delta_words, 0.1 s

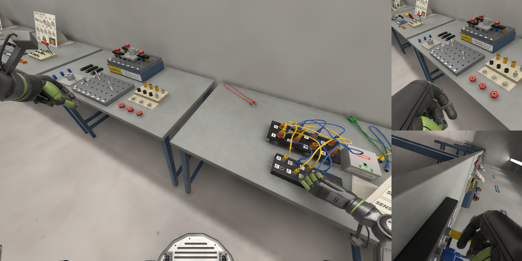R 454 557 258, 22 40 89, -97 -1 24, 11, tips 18 29 107, 18 66 108, 7 44 73, -10 41 64, -22 40 57. L -360 281 368, 35 89 30, 64 0 -76, 9, tips 17 -30 106, 18 -64 107, 6 -43 73, -10 -40 65, -21 -39 59. Base. Head 0 48. Camera 619, 0 74 67, 100 0 0

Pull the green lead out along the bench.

R left 6 up 39 near 22 tipaway 0t500500500i500500500m500500501r500500502l500500501 L near 1 open 1t500501501i500500500m500500501r500500501l500500501 B500500500 E500500
